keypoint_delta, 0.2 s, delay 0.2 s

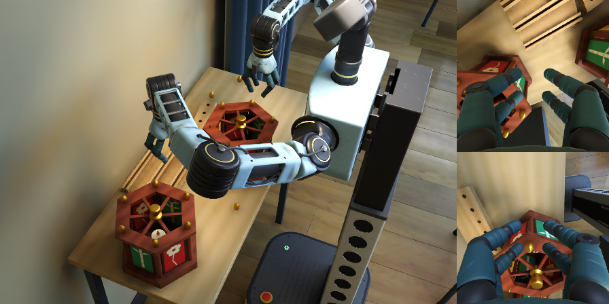R 125 1061 1278, 1 100 0, 86 -1 -51, 27, tips 19 -22 131, 19 22 131, -19 22 131, -19 -22 131. L -140 1039 977, 0 100 0, 78 0 62, 28, tips 18 22 131, 19 -22 131, -19 -22 131, -19 22 131. Base. Camera 1285, 2 73 68, 100 -2 0

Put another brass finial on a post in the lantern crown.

R488549610493500472505501533t500500501i500500500m500500500r500500500 L501500500496500497503500502t500500500i500500500m500500500r500500500 B500500500
